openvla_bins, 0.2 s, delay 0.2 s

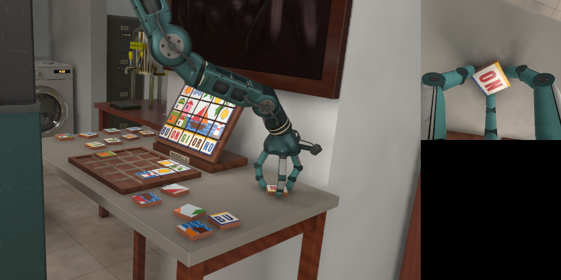R 178 123 1104, -7 97 25, -88 6 -46, 59, tips 0 -39 153, 31 18 152, -34 20 153. Base. Camera 1195, 6 -97 -24

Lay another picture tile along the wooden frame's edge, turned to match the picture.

128 127 128 128 128 128 69 128 131 127 125 126 126 131 126 126 128 128 128
